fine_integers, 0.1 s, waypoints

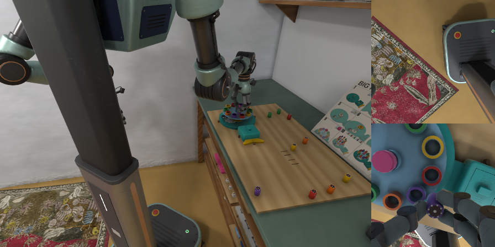R 492 -239 128, 0 0 -100, -45 -89 0, 8, tips 0 -14 145, 12 12 147, -12 12 146. L 160 282 110, 0 0 -100, -17 -99 0, 126, tips 0 75 145, 12 -74 147, -12 -74 147. Base. Camera -376 -492 608, 70 47 -54, 53 -85 -4
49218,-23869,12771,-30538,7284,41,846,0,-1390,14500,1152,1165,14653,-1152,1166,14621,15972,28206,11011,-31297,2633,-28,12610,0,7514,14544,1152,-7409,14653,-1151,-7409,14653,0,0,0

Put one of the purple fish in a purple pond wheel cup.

49878,-22218,12291,-30650,6836,46,0,0,-587,14168,1152,519,14354,-1152,696,14395,15920,28077,11058,-31296,2634,-29,12610,0,7516,14543,1151,-7410,14652,-1151,-7410,14652,-36,33,-13
